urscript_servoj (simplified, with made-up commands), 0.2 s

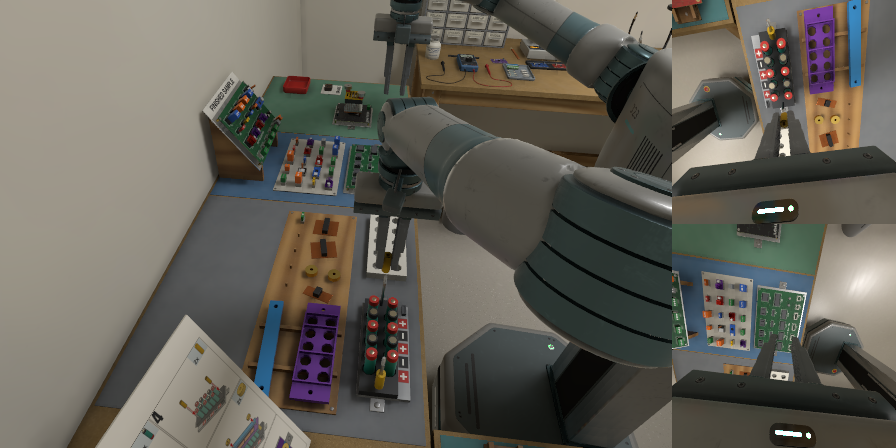R joints 105 54 -87 107 -77 101 -39, 557 -317 235, 1 1 -100, -100 -7 -1, 28. L joints 117 40 -115 118 -75 74 -14, 523 190 146, 0 0 -100, 100 7 0, 14. Torso joints 653. Base. Camera 539 695 669, 11 -74 -67, -98 -17 3
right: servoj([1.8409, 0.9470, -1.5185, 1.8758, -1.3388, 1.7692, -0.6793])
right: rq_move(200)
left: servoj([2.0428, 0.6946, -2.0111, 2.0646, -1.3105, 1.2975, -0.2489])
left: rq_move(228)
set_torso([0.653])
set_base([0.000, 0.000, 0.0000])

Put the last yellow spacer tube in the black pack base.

right: servoj([1.8413, 0.9472, -1.5185, 1.8771, -1.3386, 1.7697, -0.6783])
left: servoj([2.0341, 0.6986, -2.0156, 2.0754, -1.3218, 1.2909, -0.2409])
left: rq_move(255)
set_base([0.000, 0.000, -0.0001])
